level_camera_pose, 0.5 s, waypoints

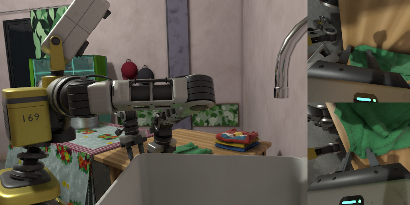R 9 381 945, -10 97 20, 75 -6 65, 44. L -88 381 1051, 15 98 -10, 76 -5 65, 45. Base. Camera 400, -1 12 99, 100 5 0
R502595486490597520575494565044 L478595513515598490576495565045 B500500500

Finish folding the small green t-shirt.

R502597487 L478596513
